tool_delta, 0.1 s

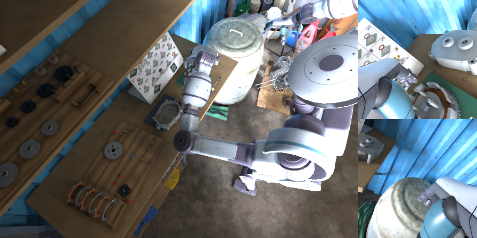R 566 1033 1074, 1 100 0, -68 0 73, 119, tips 21 -14 152, 30 130 154, 6 130 155. L 36 1096 859, -6 100 -6, 53 -2 -85, 119, tips 21 14 152, 34 -129 154, 9 -130 155. Base. Camera 1185, -5 90 43, 100 5 0

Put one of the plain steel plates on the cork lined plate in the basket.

R500500500t500500500 L485508474501503495499t500500500i500499500m500500500 B500500500
